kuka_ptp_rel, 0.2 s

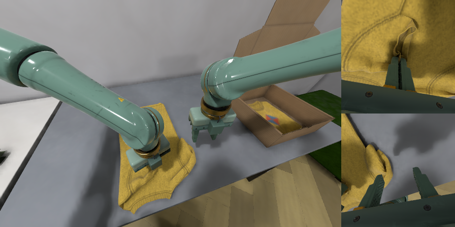R joints 138 29 -118 122 133 -81 97, 431 -112 98, 0 -1 -100, 13 -99 1, 55. L joints 132 16 -121 129 115 -66 155, 368 58 27, 1 -1 -100, 54 -84 1, 2. Torso joints 189. Base. Head 0 45. Camera 217 0 423, 71 0 -71, 0 -100 0

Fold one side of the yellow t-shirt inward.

L: PTP_REL {A1 -0.11, A2 -0.39, A3 -0.04, A4 0.12, A5 -0.36, A6 0.22, A7 0.53}
L: GRIP(0.0)
